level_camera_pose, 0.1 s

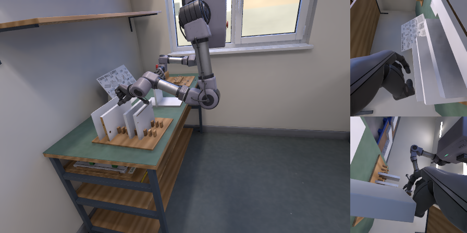R -203 420 1368, -68 31 -67, 63 -25 -74, 6, tips 16 31 109, 22 61 109, 5 44 72, -11 40 64, -27 38 58. L -359 392 968, -82 57 -1, 15 21 -96, 6, tips 16 -31 108, 22 -62 110, 5 -43 74, -11 -40 66, -27 -38 59. Base. Camera 1417, -5 47 88, 99 11 0
R449605592432531433563475426006t500500500i500500500m500500500r500500500l500500500 L410598492418557499515521404006t500500500i500500500m500500500r500500500l500500500 B500500500

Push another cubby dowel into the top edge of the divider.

R449605592432531433563476426007t500501500m500500502r500500502l500500501 L410598492418557499515521404007t500501500
